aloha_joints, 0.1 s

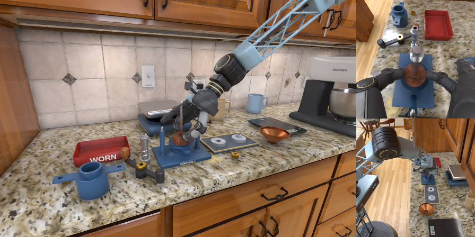R joints 10 47 49 111 16 26 -2, 566 456 997, -16 64 -75, 97 23 -1, 47, tips 0 -37 161, 30 106 171, 0 33 161, -30 106 170. Torso joints 544. Camera 24 553 1234, 94 -15 -31, -16 -99 2
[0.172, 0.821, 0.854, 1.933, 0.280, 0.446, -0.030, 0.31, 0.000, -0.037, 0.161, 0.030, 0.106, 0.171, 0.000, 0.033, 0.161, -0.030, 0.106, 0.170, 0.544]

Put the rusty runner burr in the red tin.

[0.174, 0.818, 0.857, 1.935, 0.280, 0.443, -0.031, 0.21, 0.000, -0.016, 0.151, 0.030, 0.101, 0.174, 0.000, 0.003, 0.147, -0.030, 0.098, 0.175, 0.544]
